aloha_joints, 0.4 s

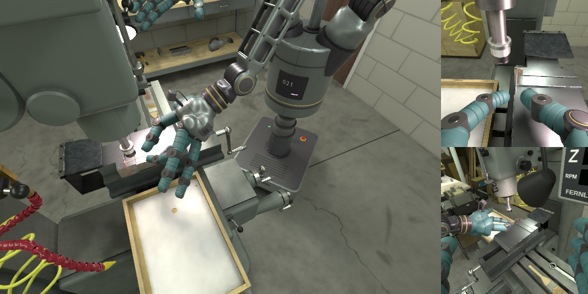R joints 56 -10 2 144 93 57 -54, 538 -412 1366, 92 26 -28, 23 -96 -13, 202, tips 0 -119 232, 37 116 235, 0 116 235, -37 116 235. L joints -32 59 -18 94 159 27 -80, 923 -237 1130, 73 -50 -47, -57 -82 0, 18, tips 0 25 232, 37 -164 207, 0 -21 234, -37 -164 207. Torso joints 220. Camera 1185 169 1671, -54 -32 -77, -49 87 -2
[-0.553, 1.034, -0.306, 1.644, 2.770, 0.472, -1.397, 0.09, 0.000, 0.025, 0.232, 0.037, -0.164, 0.207, 0.000, -0.021, 0.234, -0.037, -0.164, 0.207, 0.969, -0.169, 0.029, 2.513, 1.631, 0.994, -0.935, 1.00, 0.000, -0.119, 0.232, 0.037, 0.116, 0.235, 0.000, 0.116, 0.235, -0.037, 0.116, 0.235, 0.220]

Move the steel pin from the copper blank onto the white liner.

[-0.587, 1.095, -0.353, 1.555, 2.740, 0.442, -1.305, 0.07, 0.000, 0.024, 0.232, 0.037, -0.164, 0.206, 0.000, -0.020, 0.234, -0.037, -0.164, 0.206, 0.970, -0.168, 0.029, 2.513, 1.630, 0.995, -0.936, 1.00, 0.000, -0.119, 0.232, 0.037, 0.116, 0.235, 0.000, 0.116, 0.235, -0.037, 0.116, 0.235, 0.220]
